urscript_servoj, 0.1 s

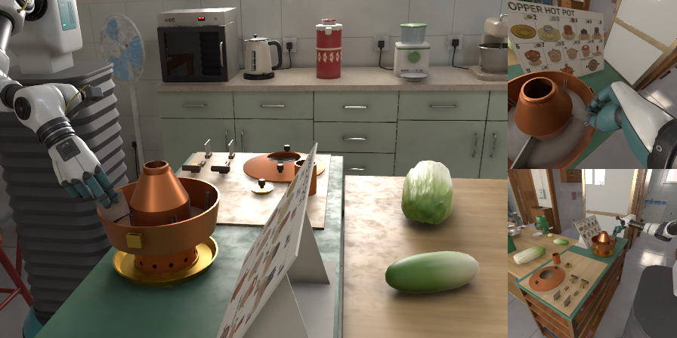R joints 17 55 65 47 -50 40, 478 -673 178, 28 23 -93, 62 -79 -1, 0, tips 14 39 124, 23 51 125, 6 54 124, -10 43 56, -22 41 51. Torso joints 444. Base. Camera 928 -1491 567, -18 92 -36, 98 18 -4
servoj([0.2889, 0.9635, 1.1303, 0.8244, -0.8684, 0.7026])
rq_move(255)
set_thumb([0.014, 0.039, 0.124])
set_index([0.023, 0.051, 0.125])
set_middle([0.006, 0.054, 0.124])
set_ring([-0.010, 0.043, 0.056])
set_little([-0.022, 0.041, 0.051])
set_torso([0.444])
set_base([0.000, 0.000, 0.0000])

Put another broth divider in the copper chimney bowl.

servoj([0.2773, 0.9679, 1.1210, 0.8631, -0.8336, 0.6966])
set_thumb([0.017, 0.054, 0.118])
set_index([0.020, 0.041, 0.121])
set_middle([0.005, 0.048, 0.121])
set_ring([-0.010, 0.044, 0.055])
set_little([-0.021, 0.041, 0.051])
set_base([0.000, 0.000, -0.0001])
